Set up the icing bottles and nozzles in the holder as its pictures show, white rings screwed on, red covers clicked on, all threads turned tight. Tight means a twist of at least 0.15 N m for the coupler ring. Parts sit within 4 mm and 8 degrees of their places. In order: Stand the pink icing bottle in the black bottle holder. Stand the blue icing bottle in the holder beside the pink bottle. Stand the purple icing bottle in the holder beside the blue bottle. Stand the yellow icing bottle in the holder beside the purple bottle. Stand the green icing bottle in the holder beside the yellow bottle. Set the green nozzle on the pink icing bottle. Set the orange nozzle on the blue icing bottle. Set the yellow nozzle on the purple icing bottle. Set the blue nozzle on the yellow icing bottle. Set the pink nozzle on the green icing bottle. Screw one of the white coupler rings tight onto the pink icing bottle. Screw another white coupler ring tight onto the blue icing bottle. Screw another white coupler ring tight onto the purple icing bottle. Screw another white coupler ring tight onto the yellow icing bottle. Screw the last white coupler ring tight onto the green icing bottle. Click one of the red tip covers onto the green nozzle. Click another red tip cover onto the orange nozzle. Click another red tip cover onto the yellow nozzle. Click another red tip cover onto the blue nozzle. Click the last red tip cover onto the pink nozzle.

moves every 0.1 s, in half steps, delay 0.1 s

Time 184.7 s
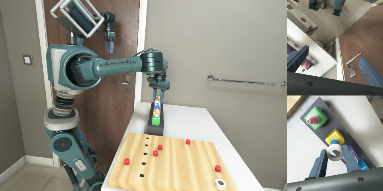C517 R527578479499600501416499555033e510515406 L443516537500600500455500589110e383471582

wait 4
R501500498
hold
hold
hold
R500514500500494500500
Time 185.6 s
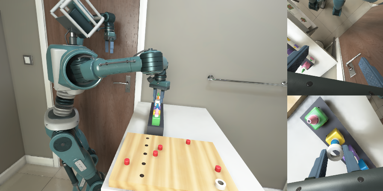C517 R527578479499600501416499555033e510515406 L443516537500600500455500589110e383471582

R500530500501486498500
R498544499501480498500
R500548500501480498500
R500540500500484500500
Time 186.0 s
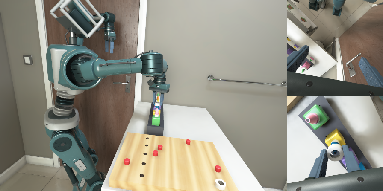C517 R527585479500600501411499546033e510518406 L443516537500600500455500589110e383471582

R500526500499496502500
R500512500500540500500
R500504500500584500500e499492502
R500504500500608500500
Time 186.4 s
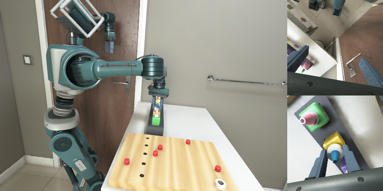C517 R527589479500600501419499558033e511519407 L442516537500600500455500589110e383471582

R500504500500614500500
R500504500500616500500
R500504500500614500500e499492502
R500504500500616500500
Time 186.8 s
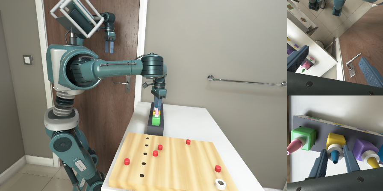C517 R527590479499600501486499599033e511518407 L442516537500600500455500589110e383471582

R500504500500614500500
R500504500500614500500
R500504500500614500500e499490502
R501504498500616500500
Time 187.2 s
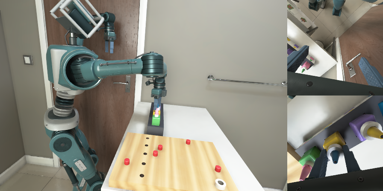C517 R527590479500600501563499578033e510517407 L442516537500600500455500589110e383471582

R501504498500616500500
R501504498500614500500
R501504498500614500500e499492502
R500504500500616500500
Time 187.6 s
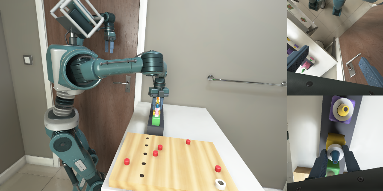C517 R527590479500600501600500507033e510516408 L442516537500600500455500589110e383471582

R500504500500616500500
R498504499500614500500e499492502
R498504499500614500500
R498504499500614500500e498488504
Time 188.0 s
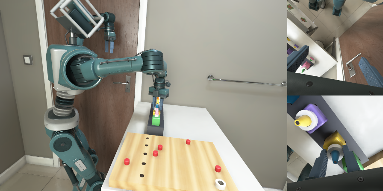C517 R527590479500600501573501431033e510514408 L442516537500600500455500589110e383471582

R498504499500614500500
R498504499502616501500
R498504499502616501500e498490504
R500504500502616501500
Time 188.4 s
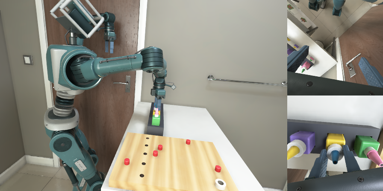C517 R527590479500600501499501400033e510512409 L442516537500600500455500589110e383471582

R499504502499614502500
R499504502502614501500
R498504499502614501500e498488504
R497504501502616501500
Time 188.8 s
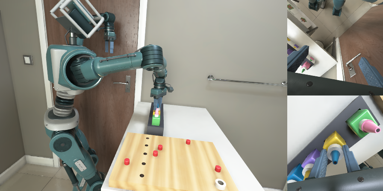C517 R527590479500600501434500425033e510511410 L442516537500600500455500589110e383471582

R499504502500608500500
R499504502500568500500
R499504502500526500500
hold
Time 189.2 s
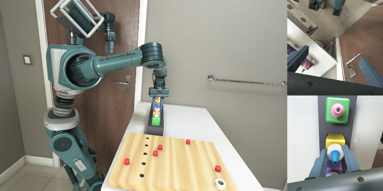C517 R527590479500600501401500486033e509509411 L442516537500600500455500589110e383471582

hold
R500504500502500501511
hold
hold
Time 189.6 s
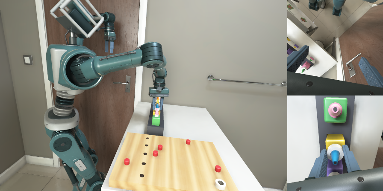C517 R527590479499600501401500488039e509509411 L442516537500600500455500589110e383471582

hold
R500498500500494500500
R500498500500456500500
R500500500500412500500
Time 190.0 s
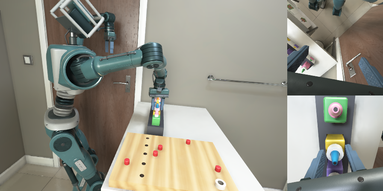C517 R527590479499600501401500483044e509509410 L442516537500600500455500589110e383471582

R500500500500390500500e501506498
R500500500500388500500
R499498502501386498500
R500500500501386498500
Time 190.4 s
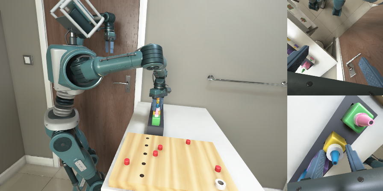C517 R527590479499600501442501419044e510511409 L442516537500600500455500589110e383471582

R500500500500386500500
R500500500498386499500e501506498
R500500500500386500500
R500500500500388500500
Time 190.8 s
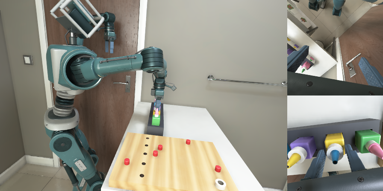C517 R527590479500600501521501402044e510513409 L443516537500600500455500589110e383471582

R500500500500388500500
R500500500500386500500e501504498
R500500500500386500500
R500500500500386500500
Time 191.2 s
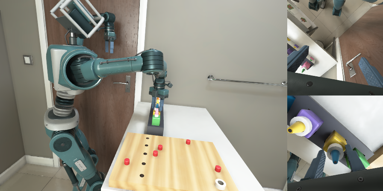C517 R527590479499600501580501440044e510515408 L443516537500600500455500589110e383471582

R500500500500386500500
R500498500500386500500e500502500
R500498500500388500500
R500500500500388500500
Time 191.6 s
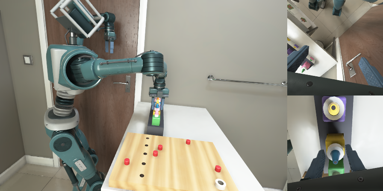C517 R527590479499600501596500528044e510516408 L443516537500600500455500589110e383471582

R500500500500386500500
R500500500500386500500
R500500500500386500500e500502500
R500500500500394500500
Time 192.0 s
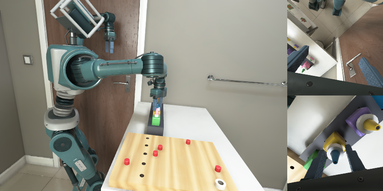C517 R527590479499600501545499589044e511518407 L443516537500600500455500589110e383471582

R499500502500432500500
R500500500500474500500
hold
R500500500500500500482
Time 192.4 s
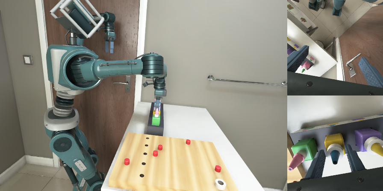C517 R527590479499600501506499600044e511518407 L443516537500600500455500589110e383472582

hold
hold
hold
R500500500500508500500
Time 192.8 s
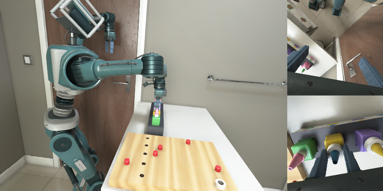C517 R527590479499600501505499600033e511518407 L443516537500600500455500589110e383472582

R500500500500546500500
R500500500500588500493
R500500500500610500504e499490502
R500500500500614500500
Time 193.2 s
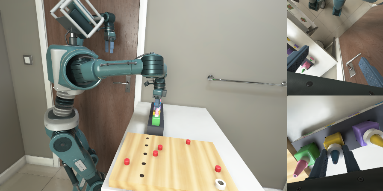C517 R527590479499600501546499589033e511518407 L443516537500600500455500589110e383471582

R498500499500614500500
R498500499500614500500e499492502
R498500499500614500500
R498500499500616500500
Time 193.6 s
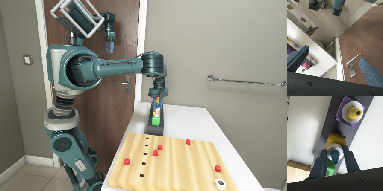C517 R527590479500600501596500526033e510516408 L443516537500600500455500589110e383471582

R498500499500616500500e499492502
R500500500500616500500
R500500500499614502500
R498500499501614503500e498490504
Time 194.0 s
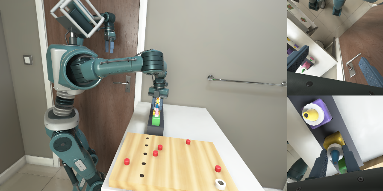C517 R527590479500600501589500455033e510515408 L443516537500600500455500589110e383471582

R498500499502614501500
R497500501500614500500
R497500501500614500500e499488506
R500500500500616500500
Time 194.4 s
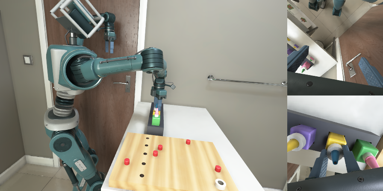C517 R527590479500600501517501401033e510513409 L443516537500600500455500589110e383471582

R500500500502616501500
R500500500501614503500
R500500500502614501500e498486508
R499500502500614500500
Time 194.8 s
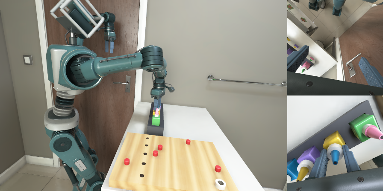C517 R527590479500600501447501415033e510512409 L443516537500600500455500589110e383471582

R499500502500614500500
R499500502502606501500
R500500500502568501500
R500500500500528500500
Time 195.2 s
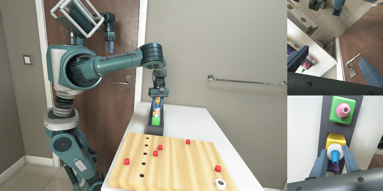C517 R527591479500600501402500480033e509509411 L443516537500600500455500589110e383471582

hold
hold
R500500500500500500512
hold
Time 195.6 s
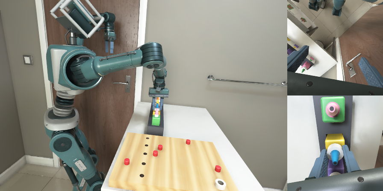C517 R527591479500600501400500492033e509509411 L443516537500600500455500589110e383471582

hold
hold
R500500500500492500500
R500500500500454500500
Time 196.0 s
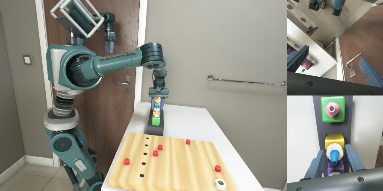C517 R527591479500600501400500492045e509509411 L443516537500600500455500589110e383471582

R500500500500412500500e501508494
R498500499500390500500
R500500500500384500500
R500502500500384500500e502510496
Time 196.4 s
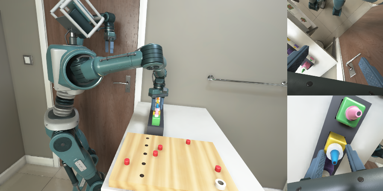C517 R527590479500600501418501443045e510510410 L443516537500600500455500589110e383471582

R500500500500386500500
R500500500500386500500
R500500500500384500500
R500500500498386499500e501506498
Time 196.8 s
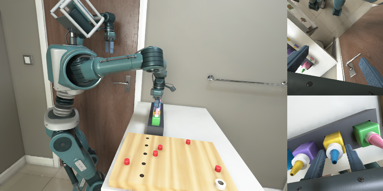C517 R527591479500600501488501401045e510513409 L443516537500600500455500589110e383471582

R500500500498386499500
R500500500500384500500
R500502500500384500500e501506498
R500502500500386500500
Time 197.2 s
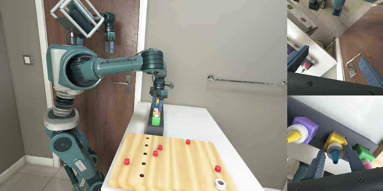C517 R527591479500600501565501424045e510515408 L442516538500600500455500589110e383471582

R499500502500386500500
R500500500500386500500
R500500500500384500500e500506496
R500500500500384500500
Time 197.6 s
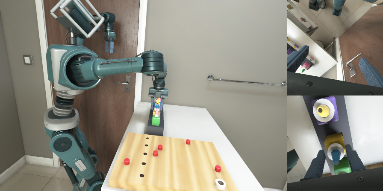C517 R527591479500600501600500497045e511516408 L443516537500600500455500589110e383471582

R500500500500386500500
R500500500500386500500e500502500
R500500500500386500500
R500500500498386499500
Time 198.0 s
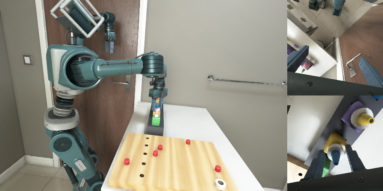C517 R527591479500600501569499572045e511518407 L443516537500600500455500589110e383471582

R500500500498384499500
R500502500500384500500
R500500500500384500500e500502500
R500500500500386500500
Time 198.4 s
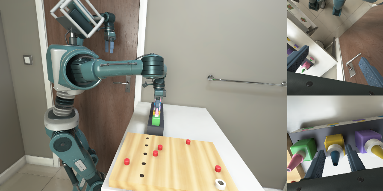C517 R527591479500600502482498598045e511519407 L443516537500600500455500589110e383471582

R499500502500394500500
R500500500498432499500
R501500498498472499500
R500500500
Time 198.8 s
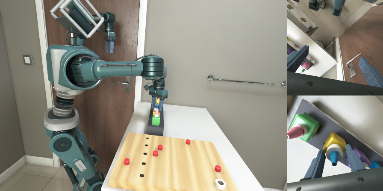C517 R527591479500600501429499571045e511520407 L443516537500600500455500589110e383472582

R500500500500500500478
hold
hold
hold
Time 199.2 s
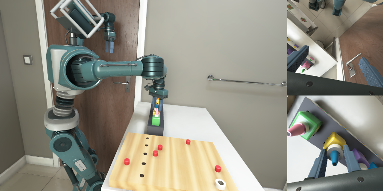C517 R527591479500600501428499570033e511520407 L443516537500600500455500589110e383472582

R500500500500508500500
R500500500500548500500
R500500500502590501500e500492504
R500500500502610501500
